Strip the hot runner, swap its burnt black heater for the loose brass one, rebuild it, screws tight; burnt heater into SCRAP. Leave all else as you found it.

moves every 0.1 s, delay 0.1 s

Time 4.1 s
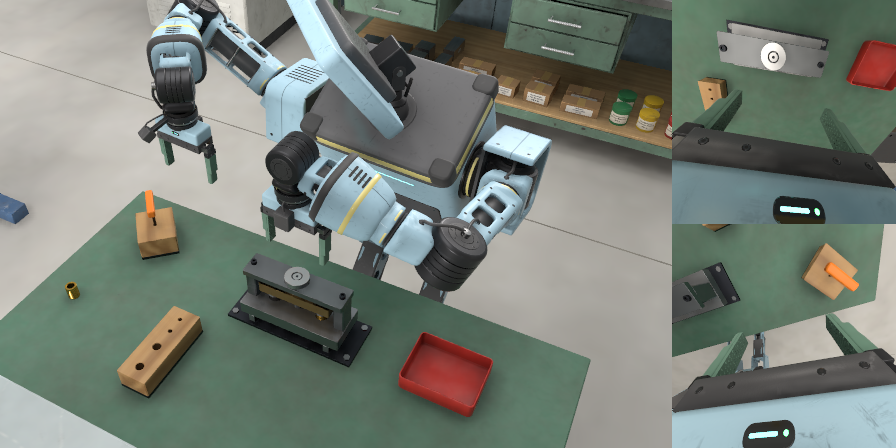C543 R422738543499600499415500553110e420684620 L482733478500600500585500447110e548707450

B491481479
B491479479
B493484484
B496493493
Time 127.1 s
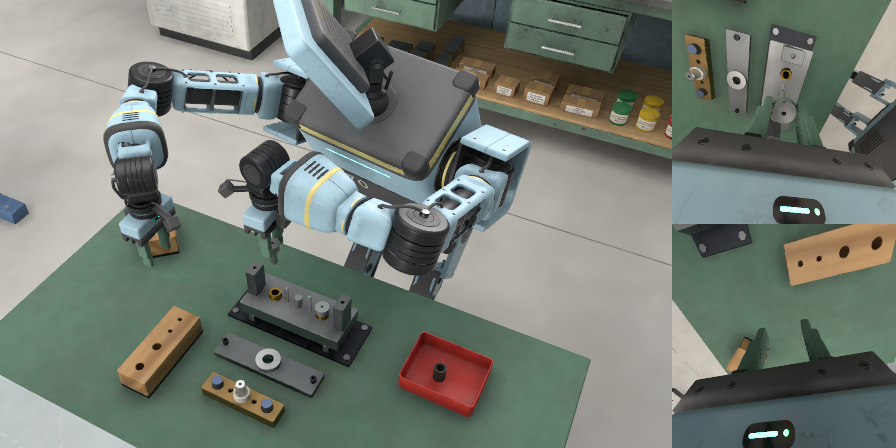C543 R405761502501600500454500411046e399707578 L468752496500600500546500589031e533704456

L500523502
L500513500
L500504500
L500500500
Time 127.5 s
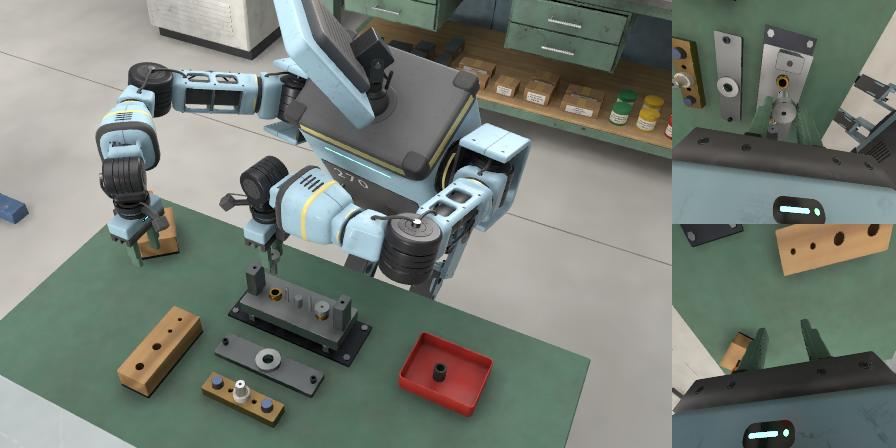C543 R401761502500600500454500411046e399708579 L468761498500600500546500589031e532709455

hold
hold
L500509499500500500490
L500519499
L500526499
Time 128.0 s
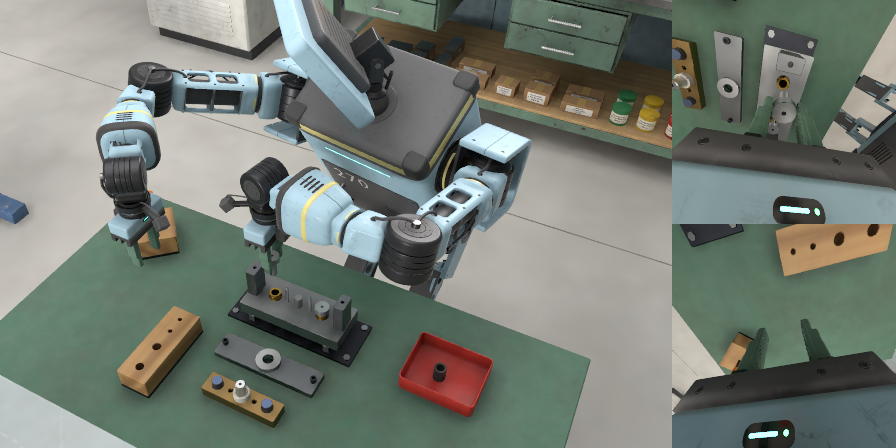C543 R402760502500600500454500411046e399708579 L468763497500600500546500589031e532710455

L500527499
L500523500
L500518500
L500516500
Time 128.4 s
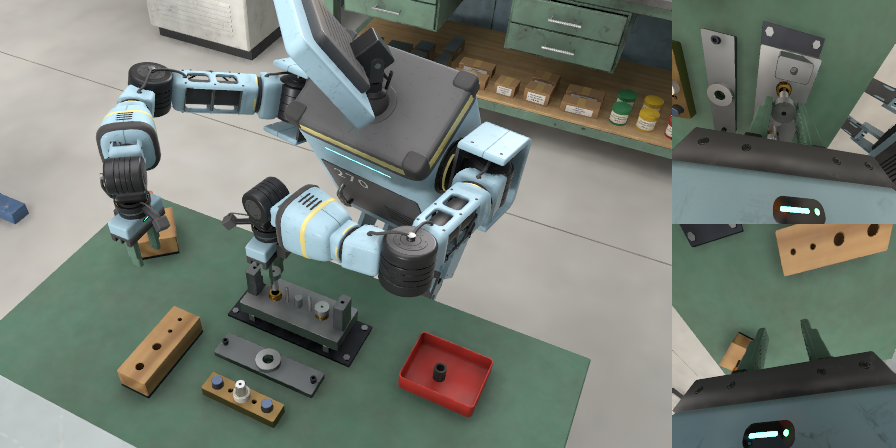C543 R402761502500600500454500411046e399708579 L468774497500600500546500589031e531716454

L500516500
L500515501
L500514501
L500514500
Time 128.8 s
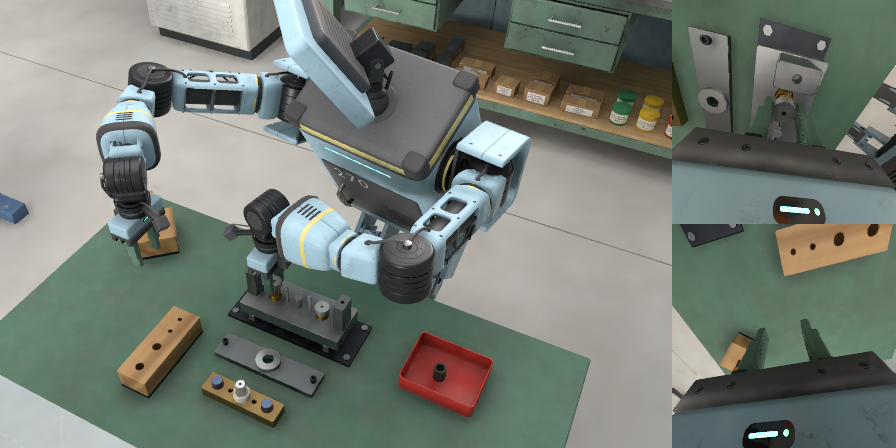C543 R402761502500600500454500411046e399708579 L468781497500600500546500589031e531720454

L500514500
L500508500
hold
hold
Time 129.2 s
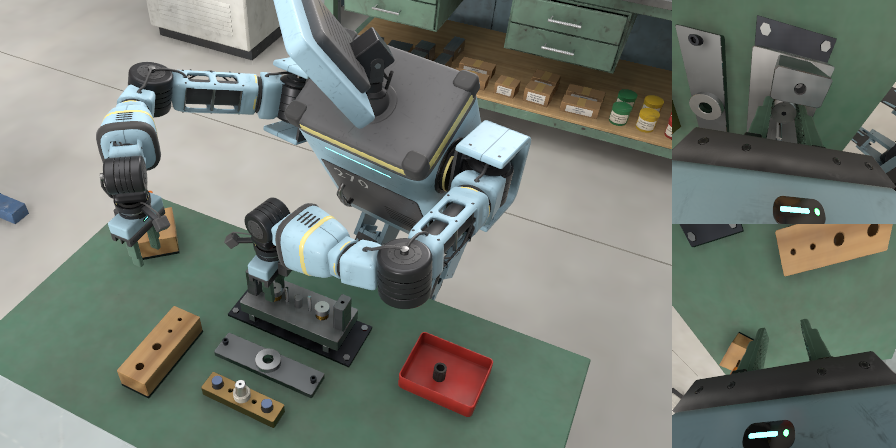C543 R402760502500600500454500411046e399708579 L468787497500600500546500589031e530723454

L500500500
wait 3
L500500500500500500540
L500501500500500500540
L500501500500500500540
L500500500500500500528
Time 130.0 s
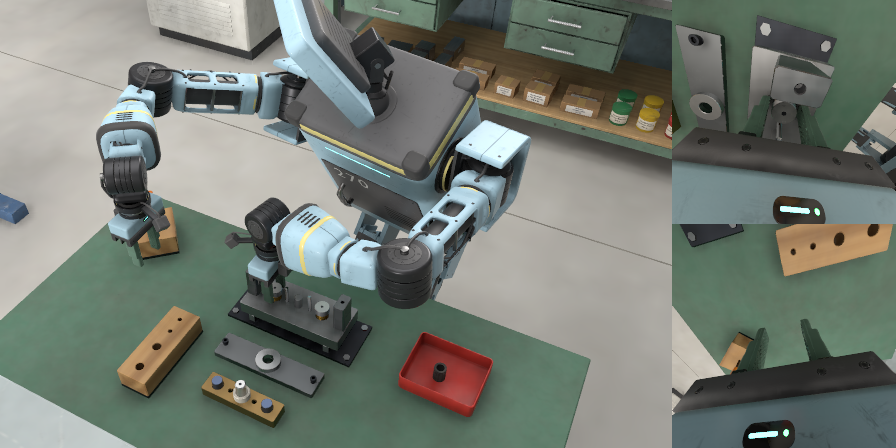C543 R402761502500600500454500411046e399708579 L468787497500600500546500589047e530723454

hold
L500500500
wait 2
L500496500
L500485500
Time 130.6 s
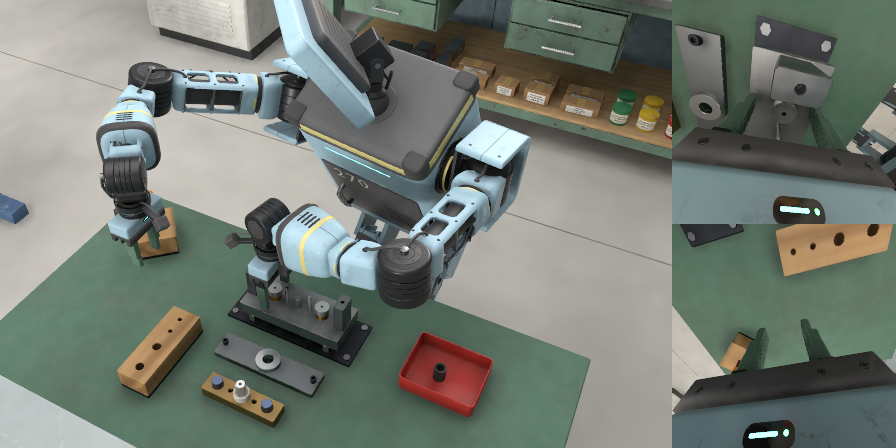C543 R402761502500600500454500411046e399708579 L468787497500600500546500589075e530723454

L500472500
L500460500
L500454499
L499457496
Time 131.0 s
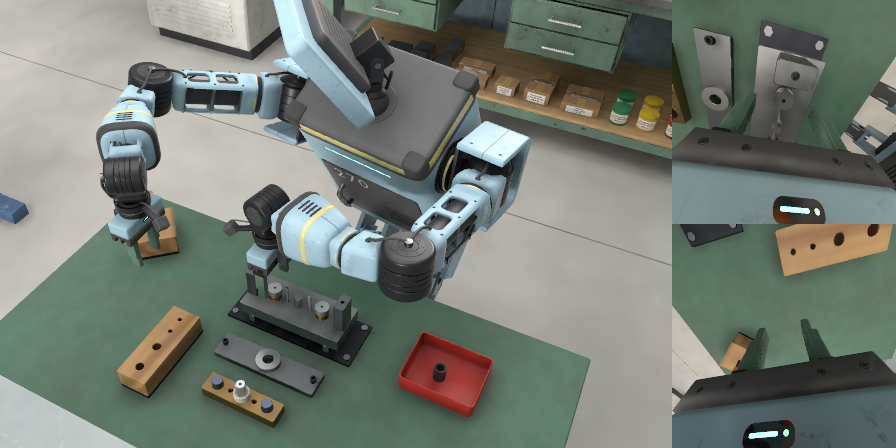C543 R402761502500600500454500411046e399708579 L468775497500600500546500589075e531717454

L498468490
L496482480
L493496469
L491508458
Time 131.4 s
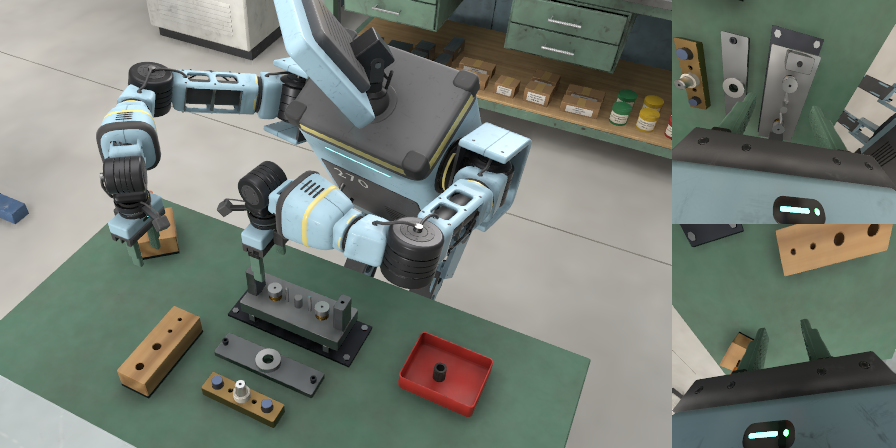C543 R402760502500600500454500411046e399708579 L467761493500600500546500589075e533711454

L489516451
L488520447
L488522447
L488523447
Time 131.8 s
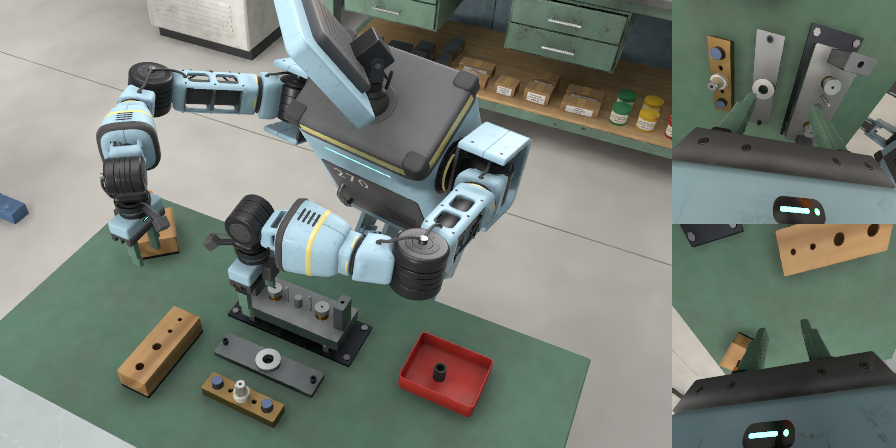C543 R402761502500600500454500411046e399708579 L462766472500600501546499589075e535716451

L489523449
L489522452
L490519459
L493514470
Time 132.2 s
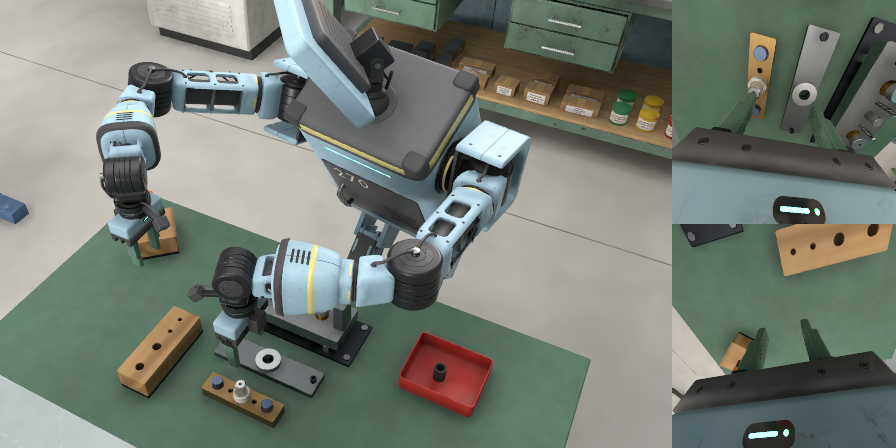C543 R402761502500600500454500411046e399708579 L457776449501600501546499589075e533722452

L496509481
hold
L498501499
L499500500
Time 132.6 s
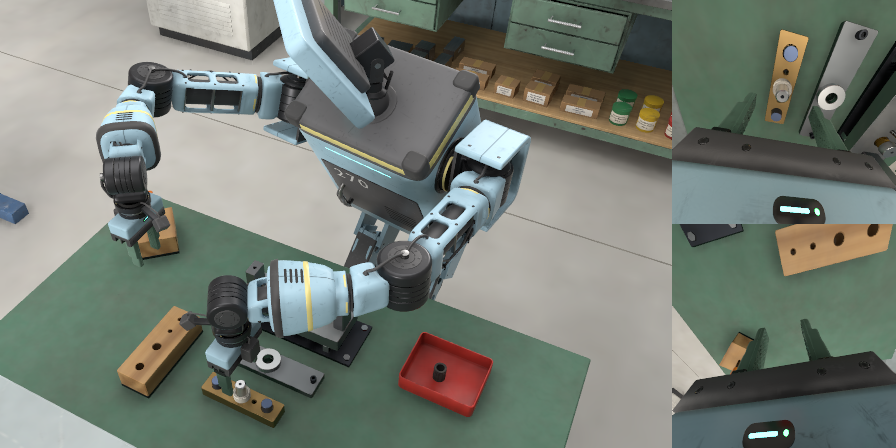C543 R402761502500600500454500411046e399708579 L455780440500600500546499589075e530725454

hold
hold
hold
L499509500500500500492
L499519499
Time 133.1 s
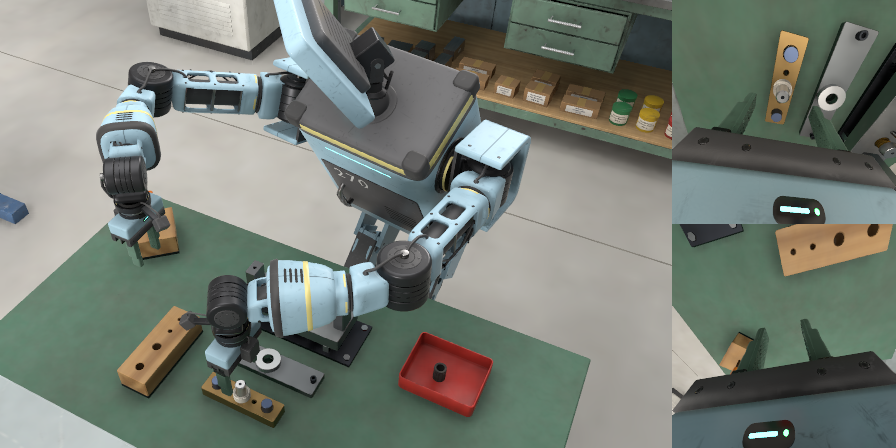C543 R402761502500600500454500411046e399708579 L454781440500600500546500589075e530725454

L499530499
L500535499
L500534500
L500528500
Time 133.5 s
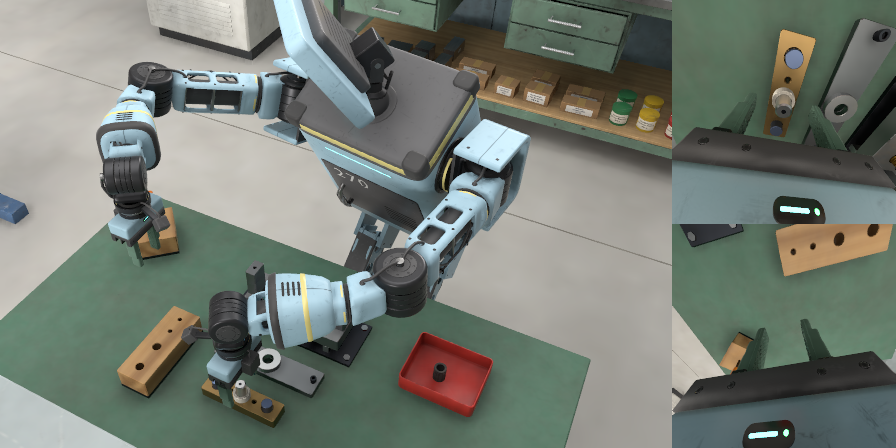C543 R402761502500600500454500411046e399708579 L454792440500600500546500589067e529731455

L500521500
L500515500
L500507500
L500503500
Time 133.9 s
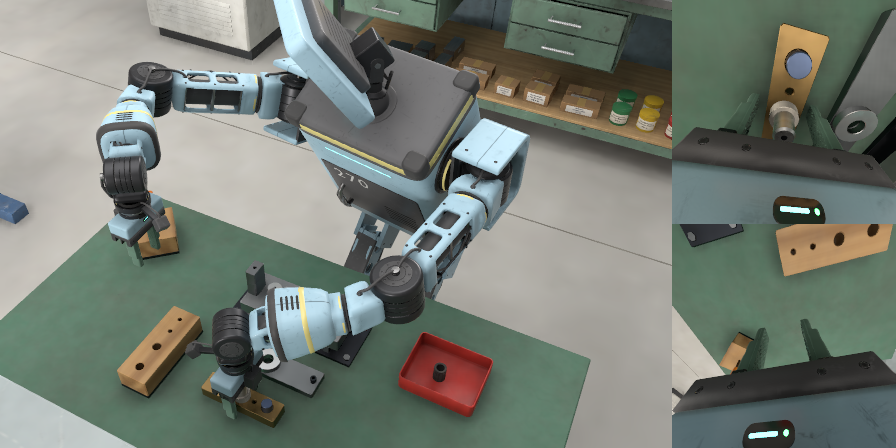C543 R402761502500600500454500411046e399708579 L454802439500600500546500589067e528736456

hold
L500500500
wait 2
L500500500500500500460
L500500500500500500460
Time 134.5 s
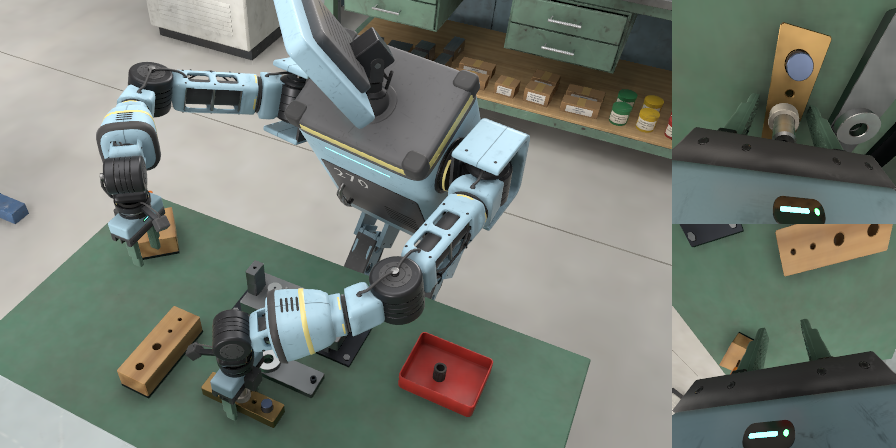C543 R402761502500600500454500411046e399708579 L454803439500600500546500589067e528737456

L500500500500500500460
L500500500500500500460
L500500500500500500490
L500500500500500500490
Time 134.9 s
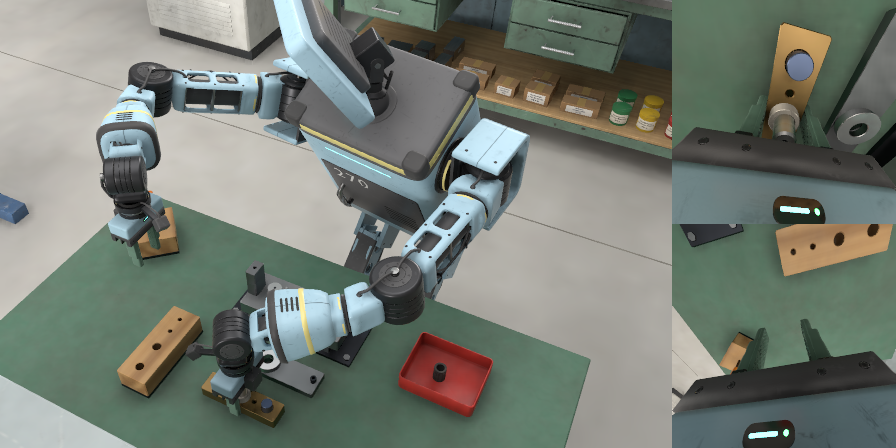C543 R402761502500600500454500411046e399708579 L454803439500600500546500589044e528737456

L500494500500500500490
L500483500
L500467501
L500451502e504471495
L504443509
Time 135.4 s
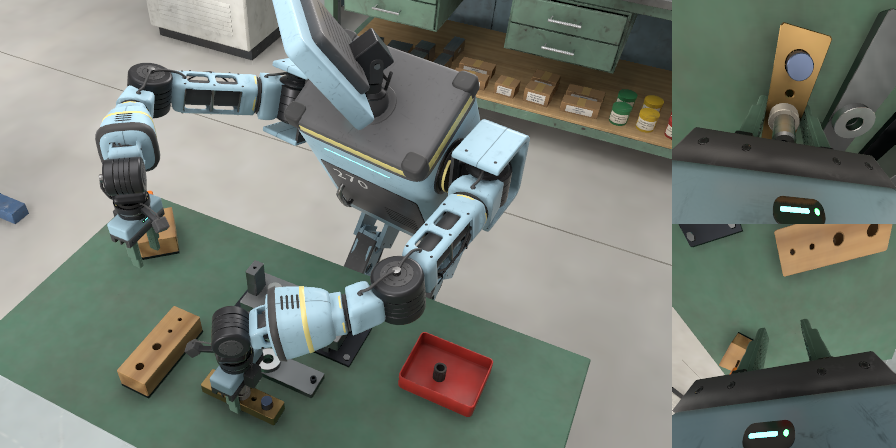C543 R401761501500600500454500411046e399708579 L454798439501600500546500589044e529734455

L510448519
L514457530
L519464539
L522466545
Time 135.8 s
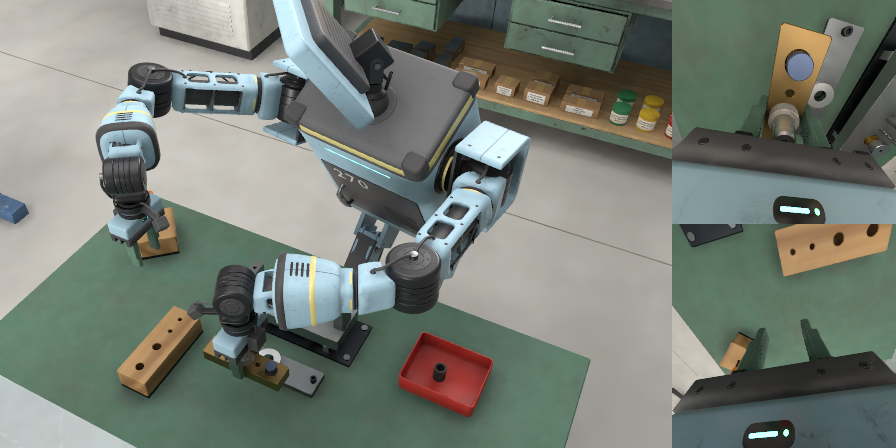C543 R402761501500600500454500411046e399708579 L458778447500600500546500589044e535722451

L524468547
L524472548
L524478550
L524484550e507488499
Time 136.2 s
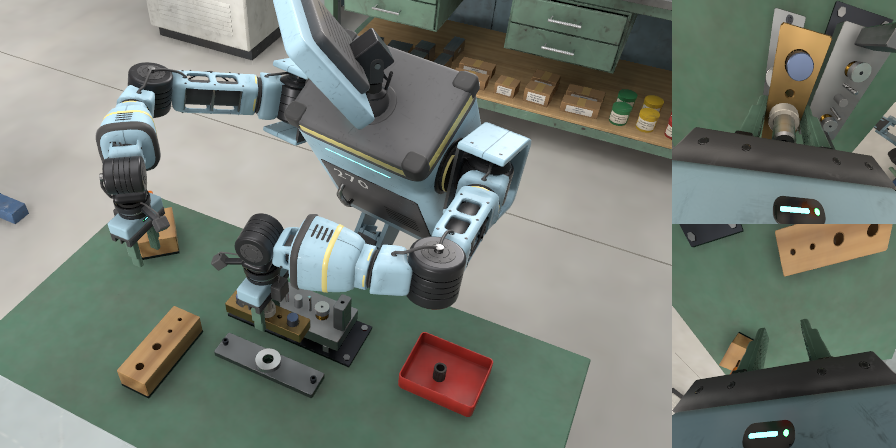C543 R402761502500600500454500411046e399708579 L469767467500600500546500589044e543715447

L523491546e504491500
L519497538e500495501
L513501528e499497501
L507502516e498500501
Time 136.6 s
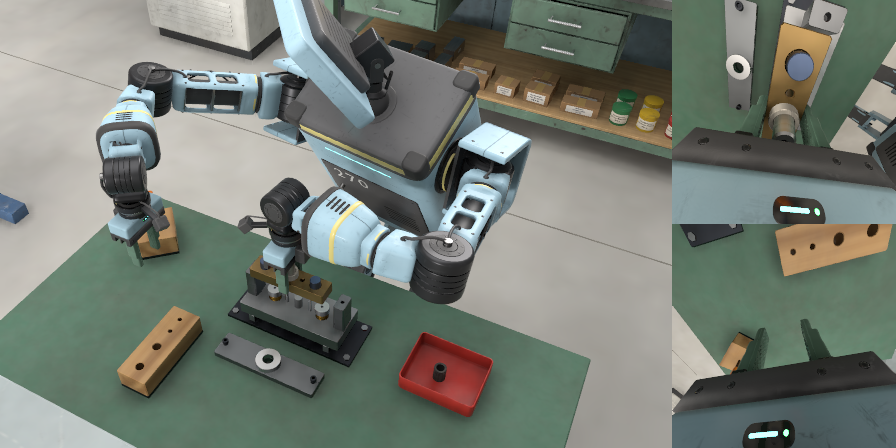C543 R402760502500600500454500411046e399708579 L479764486500600500546500589044e544712447

L502499507e500499500
Le500499500
hold
R500499501
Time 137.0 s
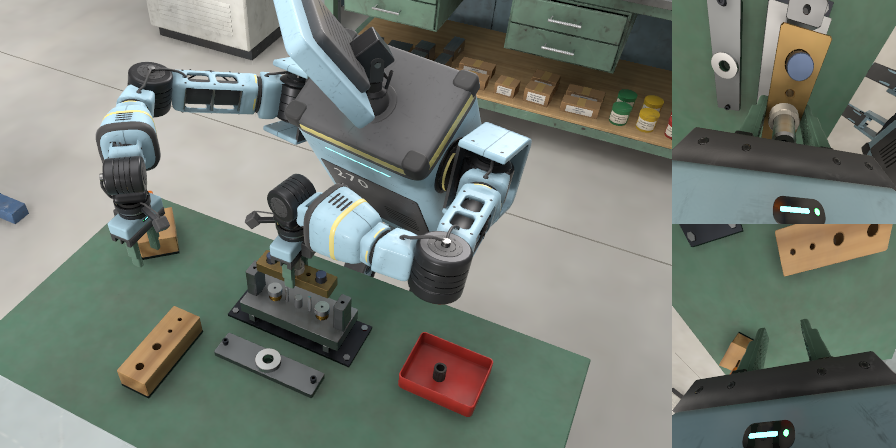C543 R402761501500600500454500411046e399708579 L480766490500600500546500589044e544712447

hold
hold
hold
L501505500
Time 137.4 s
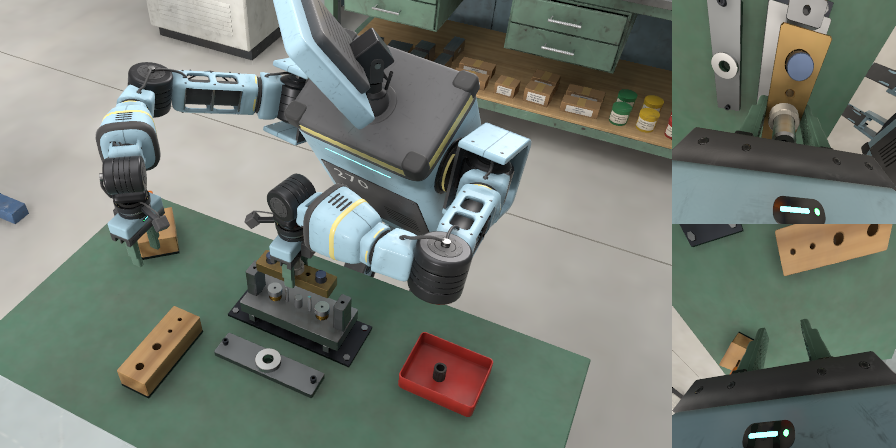C543 R401760502500600500454500411046e399708579 L480766490500600500546500589044e544712447

L501516500
L501522500
L500520500
L500515500
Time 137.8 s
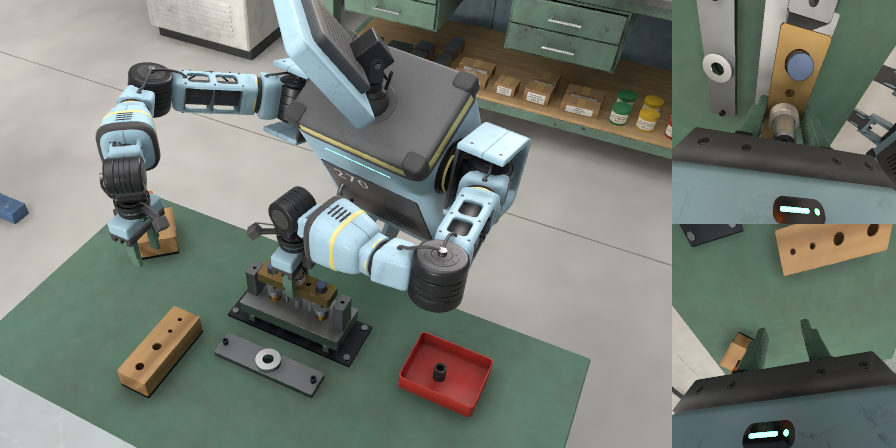C543 R401761502500600500454500411046e399708579 L481775490500600500546500589044e544717447

L500509501
L500506501
L500505500e500502500
L500500500e500500500
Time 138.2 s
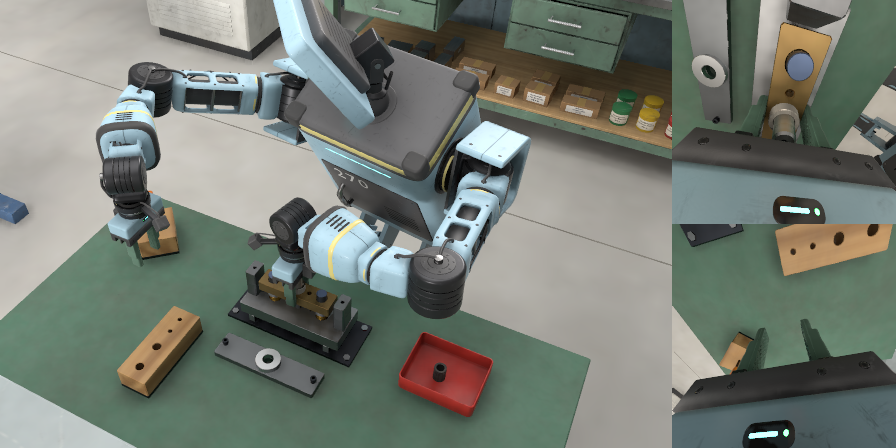C543 R401761502500600500454500411046e399708579 L481781490500600500546500589044e543721446

Le500499500
Le500499500
hold
L500495500
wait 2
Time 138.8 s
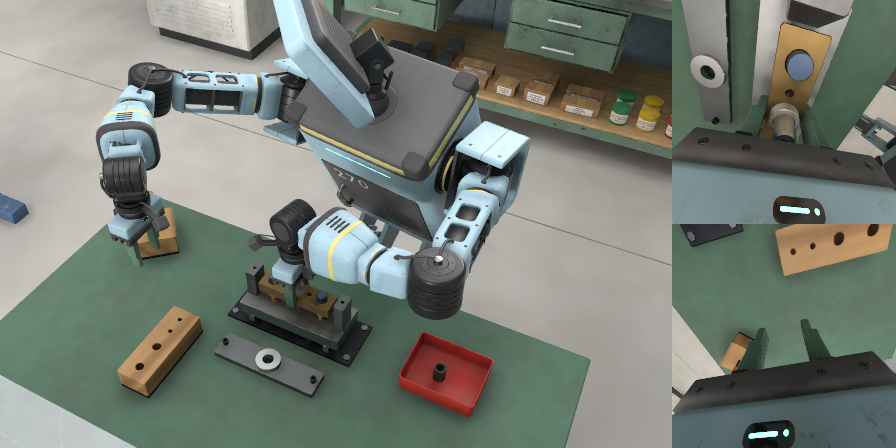C543 R401761502500600500454500411046e399708579 L481782490500600500546500589044e543721446

hold
L500500500500500500540
L500500500500500500540
L501502500500500500539
hold
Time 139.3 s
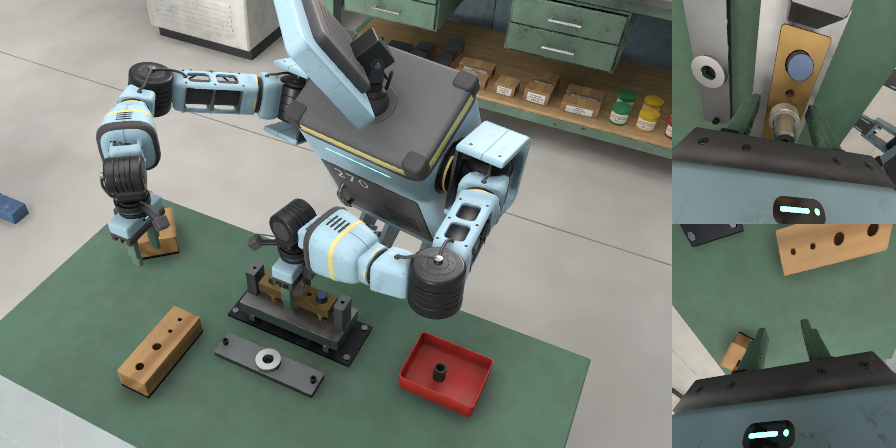C543 R402760502500600500454500411046e399708579 L480781490500600500546500589071e543721446

hold
hold
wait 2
L500499500
L500490500
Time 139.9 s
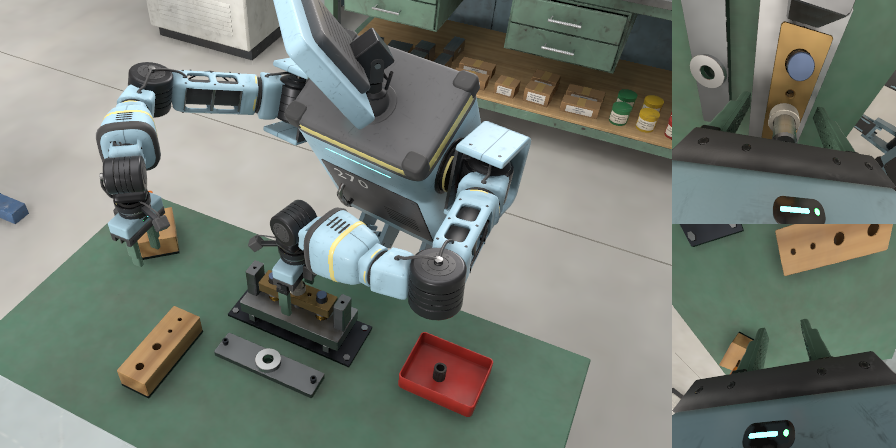C543 R402761502500600500454500411046e399708579 L481782490500600500546500589088e543722446

L500478500
L500464500
L500453500
L499452498
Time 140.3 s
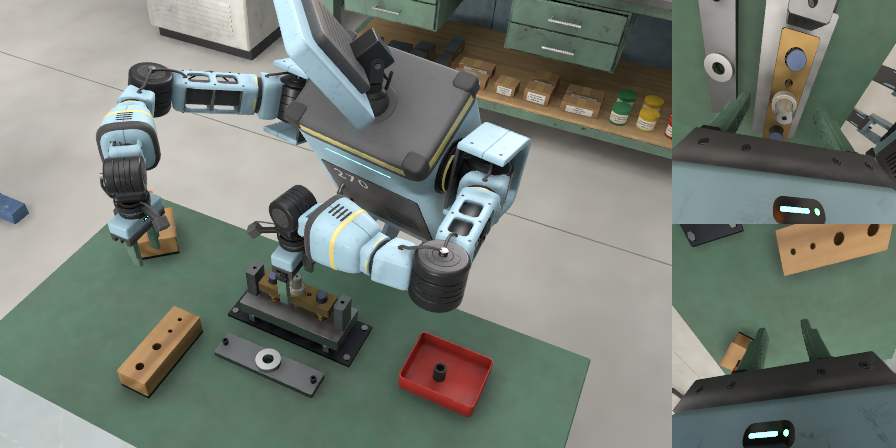C543 R402760502500600500454500411046e399708579 L481770490500600500546500589088e544717447

L498457496
L494471488
L489487478
L483502467e499502500
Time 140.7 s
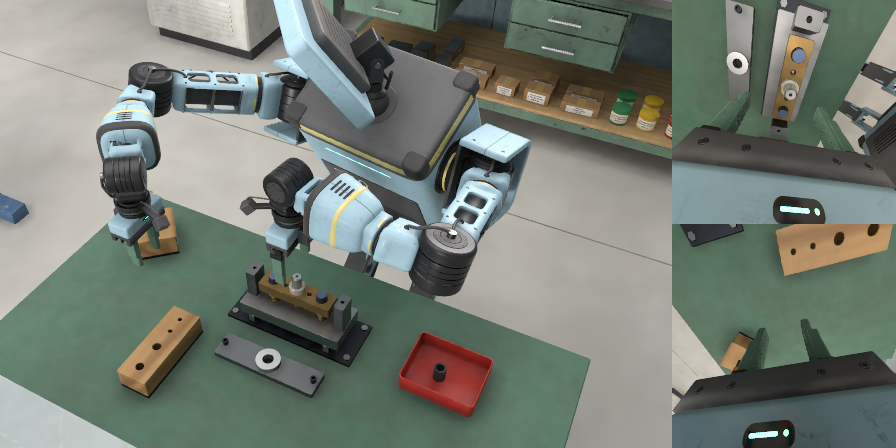C543 R402760502500600500454500411046e399708579 L479754487500600500546500589088e545708448

L479514458e497509499
Re500500500 L478527457e495516499
L480538462
L485546471
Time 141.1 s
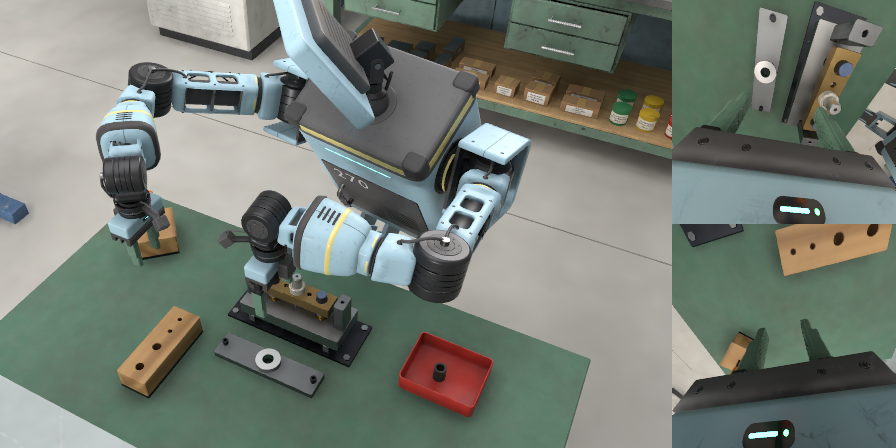C543 R402760502500600500454500411046e399708579 L469762469500600500546499589088e543712448

L490548480
L495540490
L498529497
L500516500
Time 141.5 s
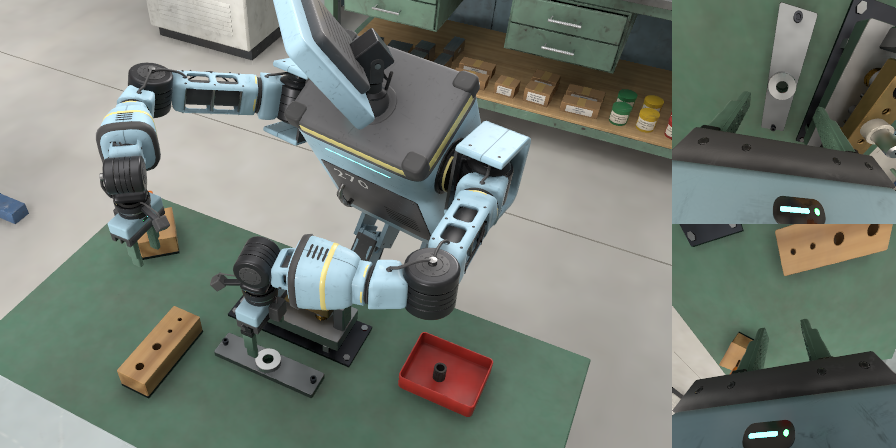C543 R402761502500600500454500411046e399708579 L466781462500600500546500589088e541723447

hold
hold
L500500500500499500500
hold
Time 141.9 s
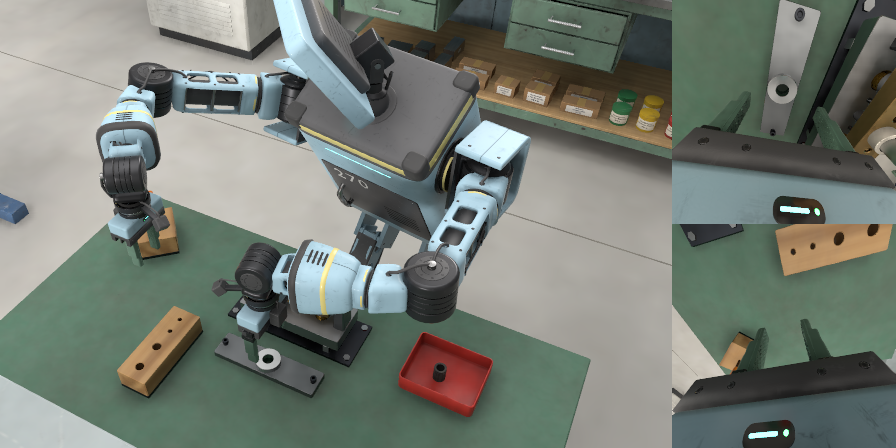C543 R402760502500600500454500411046e399708579 L466783462500600500546500589088e541725447

hold
L499513499500500500492
L498526498500499500500
L499536499
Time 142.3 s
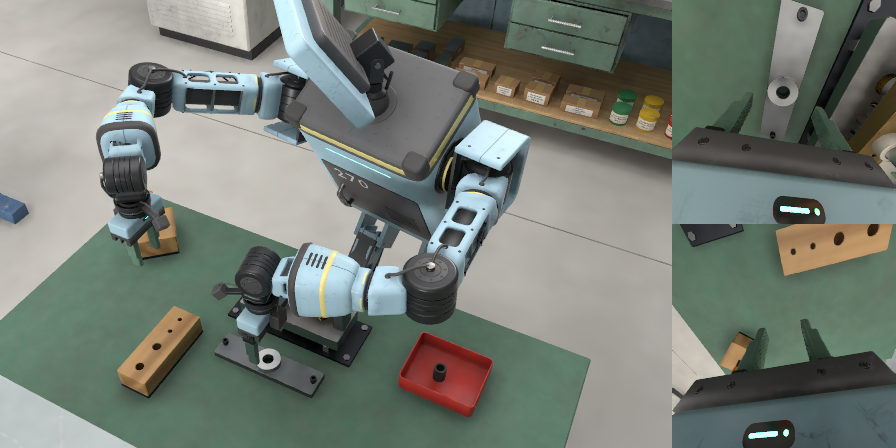C543 R402760502500600500454500411046e399708579 L466787462500600500545500589080e541726447

L499538499
L501532500
L500521500
L500510500
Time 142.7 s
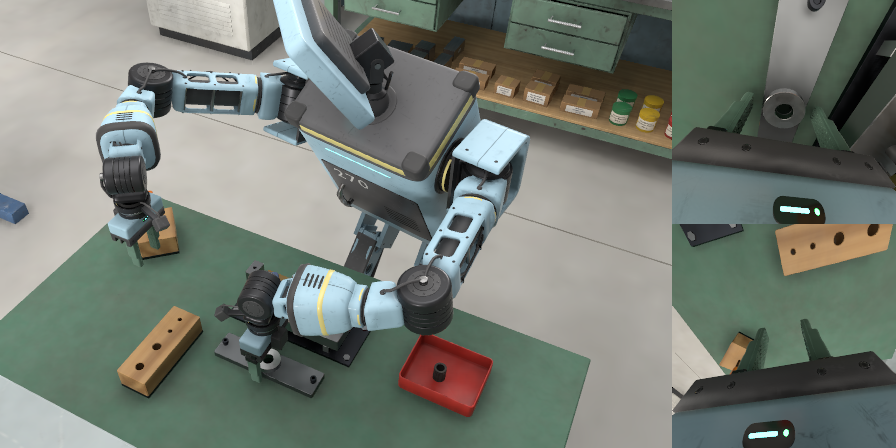C543 R402760502500600500454500411046e399708579 L465802461500600500545500589080e540734448

hold
hold
L500500500
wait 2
R500500500500500500540 L500500500500500500460
R500500500500500500540 L500500500500500500460
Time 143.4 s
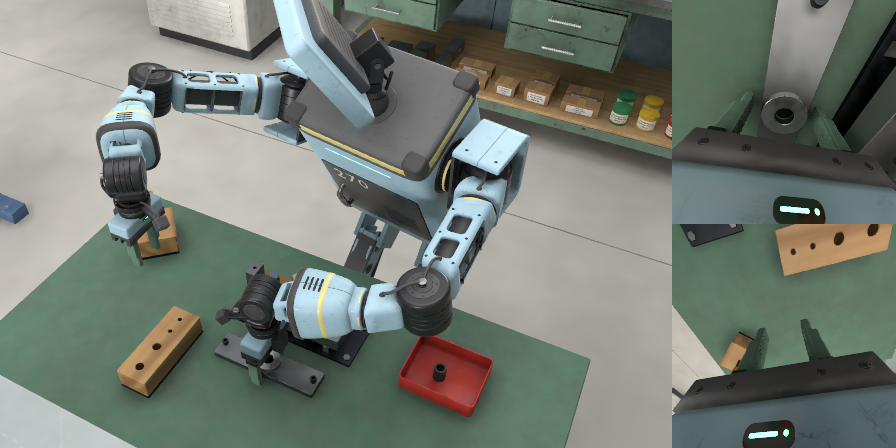C543 R402760502500600500454500411046e399708579 L465803461500600500545500589080e540736448

R500500500500500500540 L500500500500500500460
R500500500500500500540 L500500500500500500460
R500500500500500500540 L500500500500500500490
R500500500500500500540 L500500500500500500490
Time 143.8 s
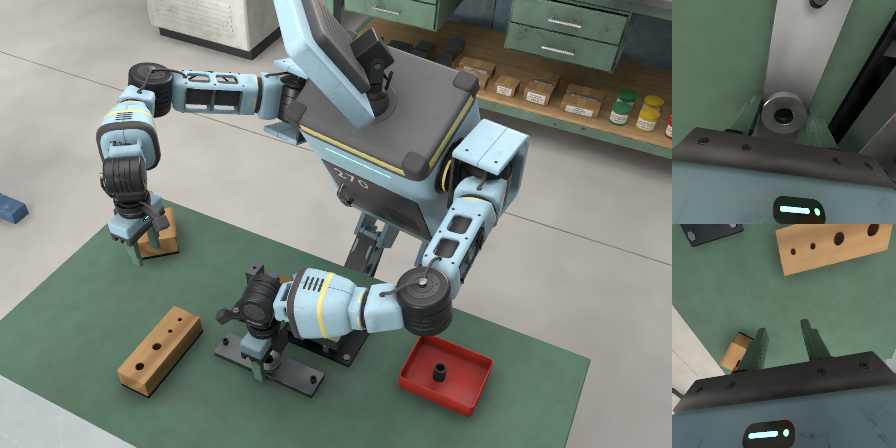C543 R402760502500600500454500411053e399708579 L465803461500600500545500589058e540736448

R500500500500500500540 L500500500500500500490
R500500500500500500536
hold
hold
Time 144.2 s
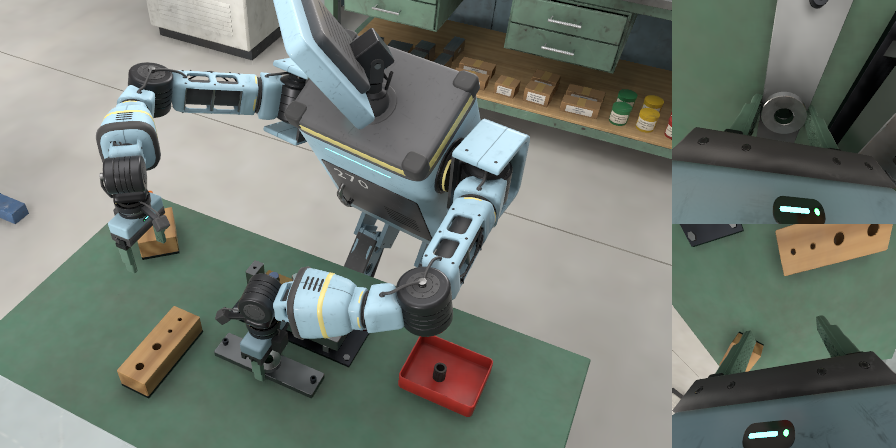C543 R402760502500600500454500411086e399708579 L465803461500600500545500589058e540736448

hold
hold
hold
hold
R499500504500505500500 L500495500
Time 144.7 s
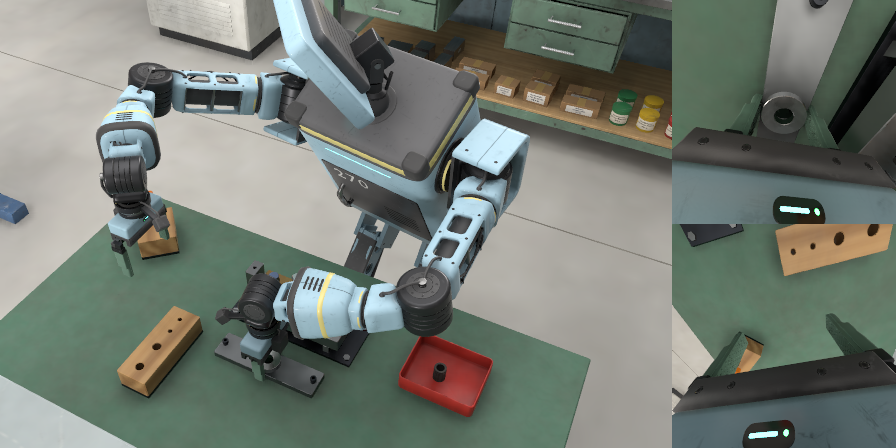C543 R402760502500600500454500411110e399708579 L465803461500600500545500589058e540736448

R498500510500514500500 L500486500
R496500519500524500500 L500473500
R495500528500535501500e496496526 L499460500
R493500534500542501500 L499450501e500474499
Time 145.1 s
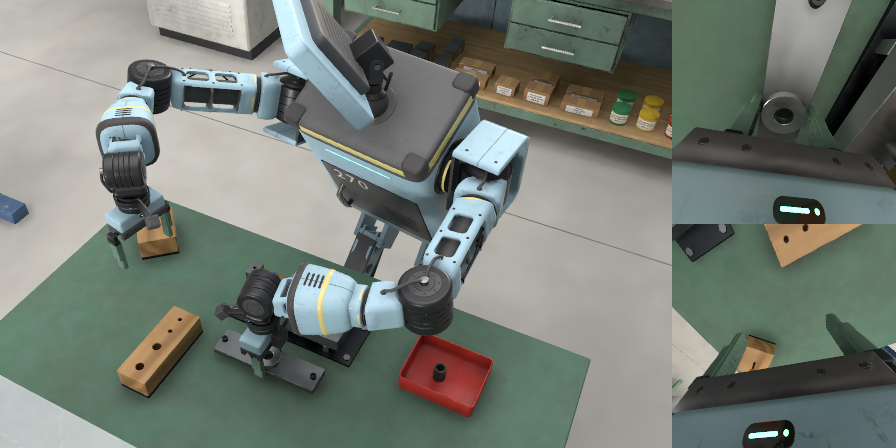C543 R400761507500600500431500428110e398709583 L466798461501600500545500589058e540734448

R493500537500546500500 L499448501e500472500
R492500537500548500500 L499449501e502474500
R492502538501548500500 L502454503e503477500
R493499537500548500500 L502452505e501475502
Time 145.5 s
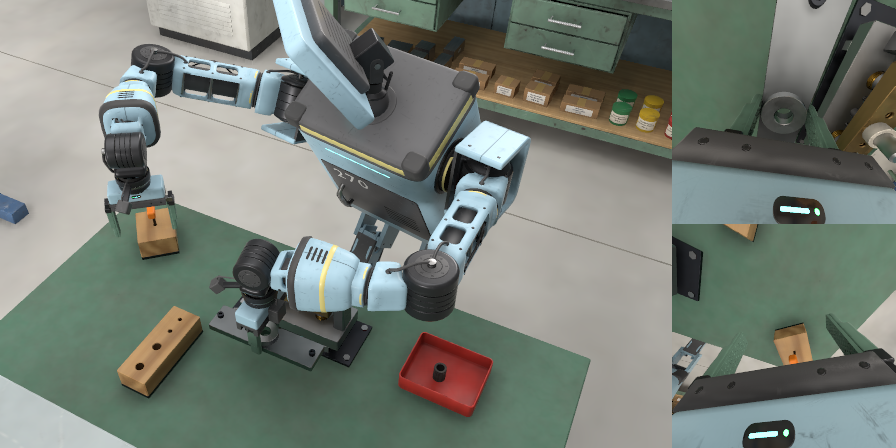C543 R397761524500600500401500490110e397708599 L466778461500600500545500589058e541724447

R493500538500548500500 L504453509e503477502
R492500538500548500500 L506457513e503478502
R492502538501548500500 L508466516e504482501
R493500535500546500500 L509473518e504486500
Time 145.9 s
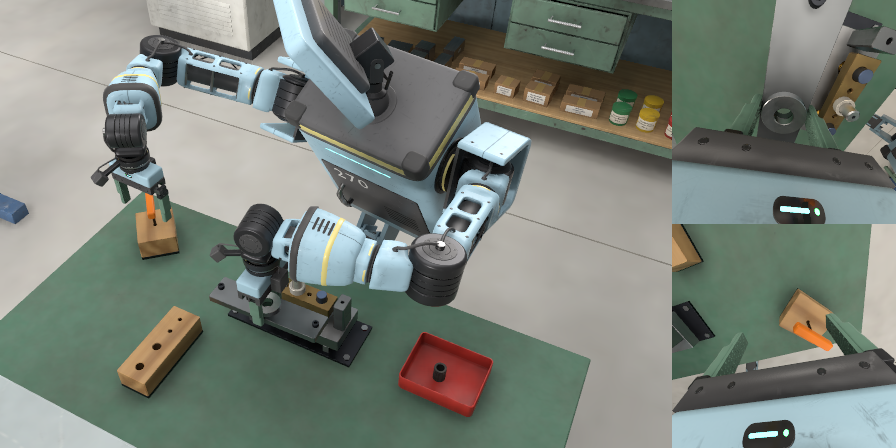C543 R394761540500600500420500560110e398711615 L468760466500600500545500590058e542714448

R494500533500543500500 L511483521500501500500e504490500
R495499528500535501500e506513524 L513489526e505491500
R496501520501525500500 L516493532e504493500
R498501513501516500500 L517496534e503495500
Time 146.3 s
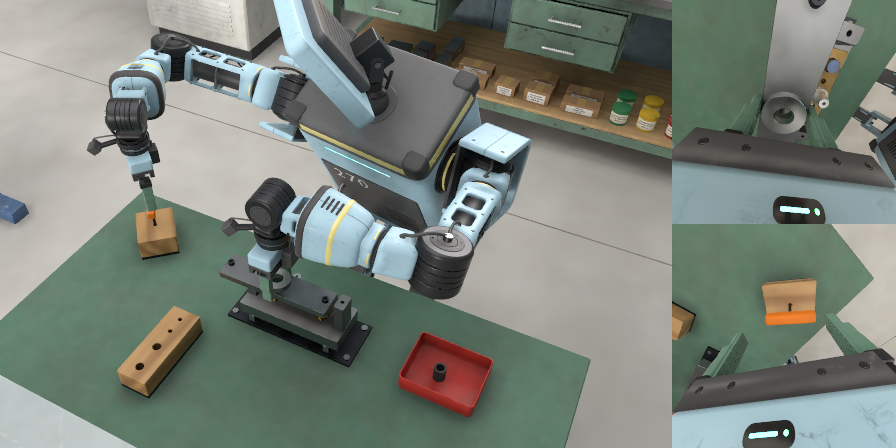C543 R391762553500600500466500594110e401716629 L473756476500600500545500589058e544710448

L516496532500501500500e501494501
R500500501500501500500 L513501526e499498501
L509503518e498500501
L505503510e499502500
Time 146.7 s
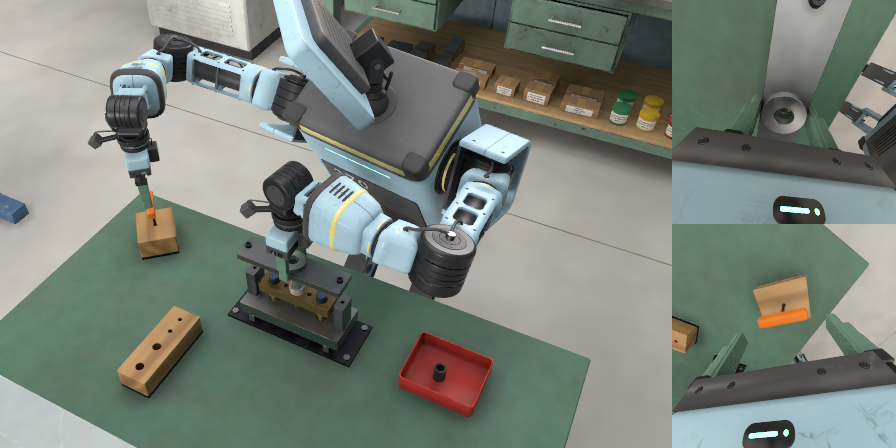C543 R391761555500600500476500597110e402718631 L480757489500600500546500589058e544709448

L502499504e500499500
Le499498501
hold
R501501501
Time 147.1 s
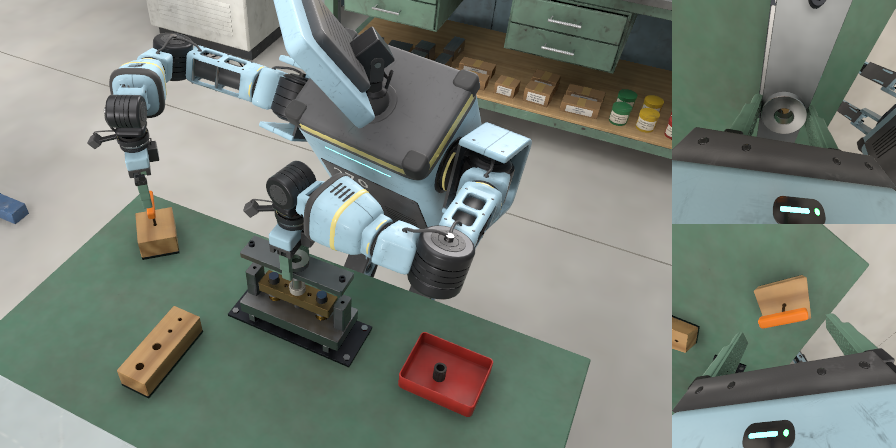C543 R391761555500600500476500597110e402717631 L481759490500600500546500589058e544710448

hold
hold
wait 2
R500512501 L500503500
R501525501500499500500 L500510501
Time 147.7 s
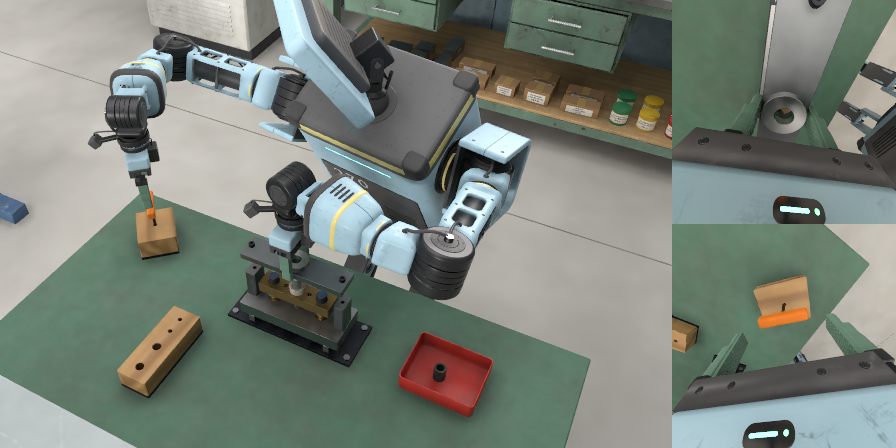C543 R391761555500600500476500597110e402718631 L480759490500600500546500589058e544710448

R501533500 L501513501
R500535500 L500510500
R500529501 L501507500
R501519501 L500505501e501501499
